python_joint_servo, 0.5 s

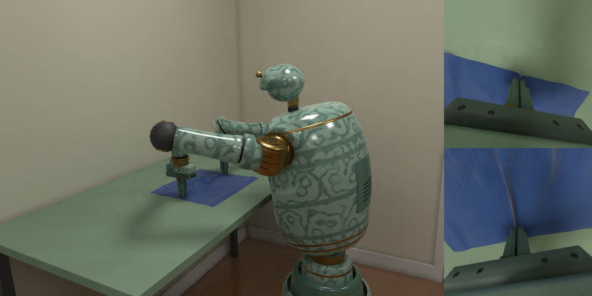R joints 88 34 -70 104 126 -131 24, 515 -148 13, 0 -1 -100, 100 0 0, 2. L joints 122 34 -115 104 127 -86 0, 516 158 13, -1 0 -100, 100 1 -1, 2. Torso joints 204. Base. Camera -395 1278 548, 53 -82 -24, -85 -53 -5
right.servo_j([1.527, 0.587, -1.216, 1.812, 2.197, -2.291, 0.419])
right.gripper.move(0.002)
left.servo_j([2.137, 0.594, -2.010, 1.813, 2.212, -1.509, 0.005])
left.gripper.move(0.002)
torso.move(0.204)
base.move(0.000, 0.000, 0.000)

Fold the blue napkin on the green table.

right.servo_j([1.718, 0.618, -1.269, 1.867, 2.406, -2.324, 0.510])
right.gripper.move(0.000)
left.servo_j([2.284, 0.620, -1.983, 1.871, 2.376, -1.613, 0.061])
left.gripper.move(0.000)
